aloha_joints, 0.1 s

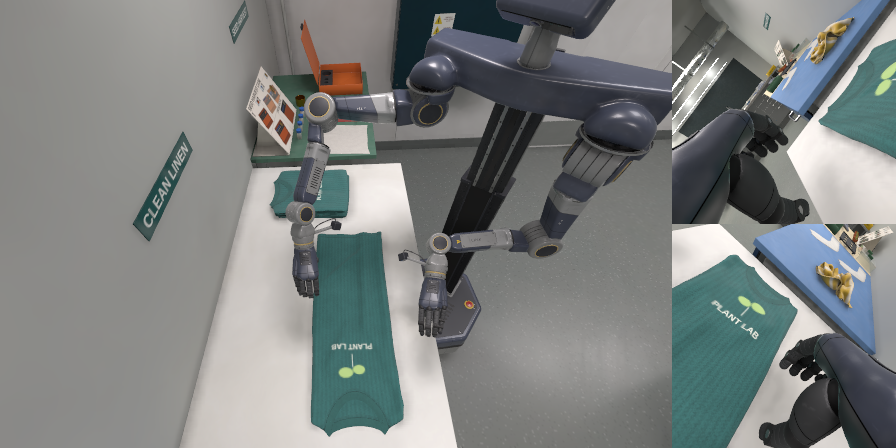R joints 51 83 -124 68 133 -26 -54, 563 -272 163, 0 0 -100, 73 68 0, 65, tips 15 7 124, 21 88 126, 4 87 126, -12 88 121, -27 88 109. L joints -10 2 -41 83 -65 -76 77, 451 72 124, 38 34 -86, -86 -22 -46, 65, tips 15 -7 124, 21 -87 125, 4 -87 125, -13 -88 122, -27 -86 110. Torso joints 743. Base. Camera 854 103 1030, -47 -42 -78, -62 78 -5
[-0.169, 0.037, -0.719, 1.445, -1.137, -1.325, 1.342, 0.68, 0.015, -0.007, 0.124, 0.021, -0.087, 0.125, 0.004, -0.087, 0.125, -0.013, -0.088, 0.122, -0.027, -0.086, 0.110, 0.886, 1.456, -2.163, 1.192, 2.315, -0.457, -0.943, 0.68, 0.015, 0.007, 0.124, 0.021, 0.088, 0.126, 0.004, 0.087, 0.126, -0.012, 0.088, 0.121, -0.027, 0.088, 0.109, 0.743, 0.000, 0.000, 0.000]

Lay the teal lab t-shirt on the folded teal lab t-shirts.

[-0.354, 0.132, -0.542, 1.408, -1.072, -1.389, 1.367, 0.68, 0.015, -0.007, 0.124, 0.021, -0.087, 0.125, 0.004, -0.087, 0.125, -0.013, -0.087, 0.122, -0.028, -0.089, 0.109, 0.887, 1.455, -2.163, 1.191, 2.315, -0.457, -0.944, 0.68, 0.015, 0.007, 0.124, 0.021, 0.087, 0.126, 0.004, 0.087, 0.126, -0.012, 0.087, 0.121, -0.028, 0.089, 0.110, 0.744, 0.000, 0.000, 0.000]
